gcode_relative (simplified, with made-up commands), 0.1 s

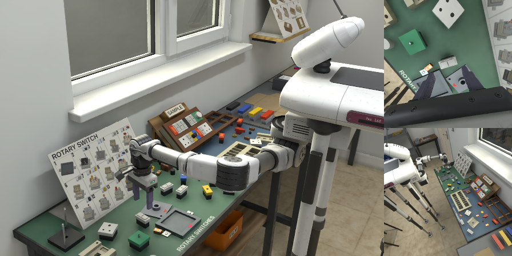R 659 289 104, 0 0 -100, 96 -29 0, 63. Base. Camera -72 1303 971, 43 -80 -42, -88 -48 3

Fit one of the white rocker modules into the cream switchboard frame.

G91 G1 X1.9 Y0.1 Z-5.5 A0.0 B-0.4 C1.7 S63.1
